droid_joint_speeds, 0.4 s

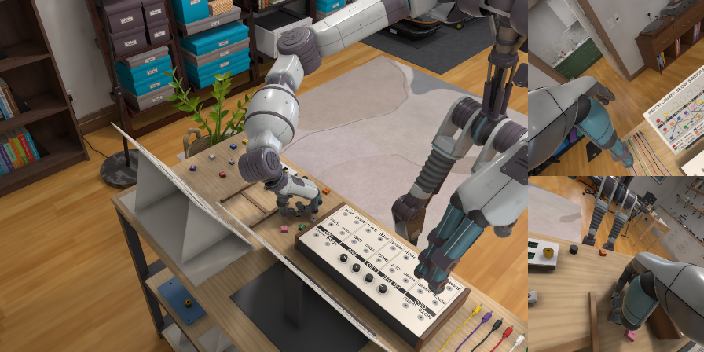R joints 79 22 -84 68 104 -93 -114, 648 -46 8, 0 0 -100, -93 37 0, 8, tips 24 38 133, 26 78 135, 9 54 93. L joints 99 64 -59 88 73 -80 20, 771 488 483, 0 0 -100, -100 0 0, 119, tips 22 14 152, 30 -130 154, 6 -130 154. Torso joints 533. Base. Camera 1186 668 936, -38 -65 -66, -86 52 -1

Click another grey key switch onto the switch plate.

[0.00, 0.00, 0.00, 0.00, 0.00, 0.00, 0.00, 0.98, 0.000, 0.007, 0.000, 0.000, -0.010, 0.000, 0.000, 0.000, 0.000, 0.00, 0.00, 0.00, 0.00, 0.00, 0.00, 0.00, 0.00, 0.000, 0.000, 0.000, 0.000, 0.000, 0.000, 0.000, 0.000, 0.000, 0.000, 0.000, 0.000, 0.000]
